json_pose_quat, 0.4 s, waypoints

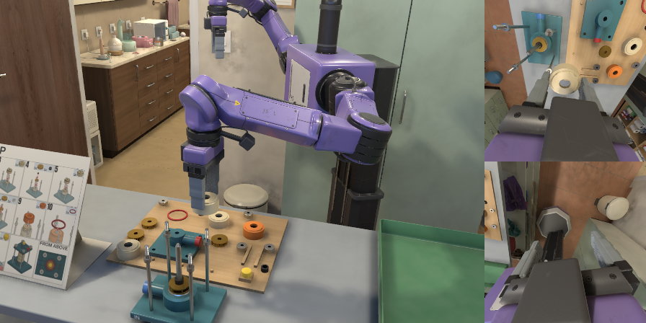R 359 -225 399, 0 0 -100, 0 -100 0, 94. L 476 496 232, 0 0 -100, -51 -86 0, 57. Base. Camera 552 1303 676, -17 -90 -41, -98 18 3
{"right": {"position": [0.359, -0.225, 0.399], "rotation": [0.000, -1.000, 0.000, 0.000], "gripper": 0.094}, "left": {"position": [0.476, 0.496, 0.232], "rotation": [0.002, 0.965, -0.263, -0.001], "gripper": 0.057}, "base": [0.000, 0.000, 0.000]}

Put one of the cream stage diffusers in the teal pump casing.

{"right": {"position": [0.360, -0.225, 0.399]}, "left": {"position": [0.534, 0.557, 0.223], "rotation": [-0.002, 0.965, -0.262, 0.000], "gripper": 0.051}}
